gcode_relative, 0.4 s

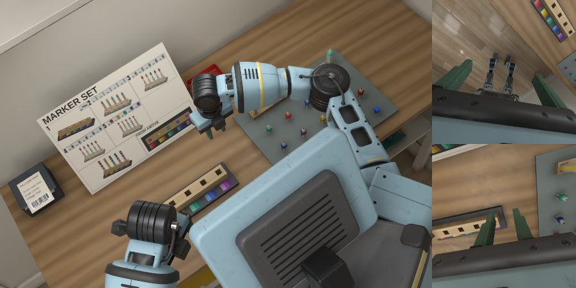R 572 -361 145, 0 1 -100, -50 -87 -1, 32. L 423 54 423, 0 0 -100, 0 -100 0, 110. Base. Camera 92 228 1481, 30 -36 -88, -89 -43 -13

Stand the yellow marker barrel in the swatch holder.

T1 G91 G1 X-27.6 Y-94.0 Z-2.4
